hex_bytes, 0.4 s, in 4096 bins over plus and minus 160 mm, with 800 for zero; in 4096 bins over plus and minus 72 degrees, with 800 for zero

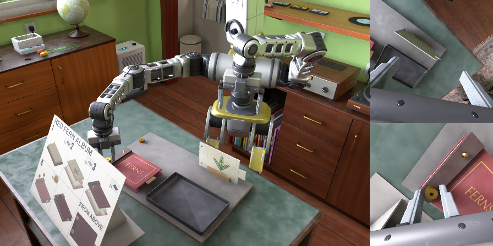R -284 812 969, 0 100 0, 97 0 24, 30. L 181 567 938, 0 100 0, 96 0 -27, 110. Base. Camera 1718, 0 56 83, 100 -1 0

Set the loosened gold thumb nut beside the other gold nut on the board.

80080080080180080CDA2800800800800800800000800800800
